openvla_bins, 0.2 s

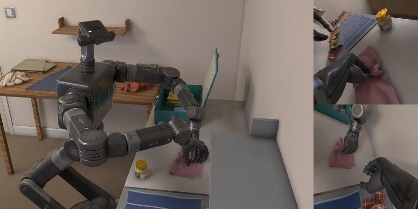R 140 227 1358, 1 89 45, 69 -33 65, 28, tips 15 25 124, 21 68 125, 4 69 125, -13 69 122, -27 71 109. L 142 262 1595, 1 90 44, 29 -42 86, 0, tips 16 -37 125, 22 -51 126, 9 -51 126, -13 -47 122, -27 -49 109. Base. Camera 951, 0 -90 -44

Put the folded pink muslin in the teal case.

128 128 128 128 128 128 76 128 128 128 128 128 128 128 128 128 128 128 128 128 128 128 128 116 122 128 128 128 0 128 128 128 128 128 128 128 128 128 128 128 128 128 128 128 128 128 128
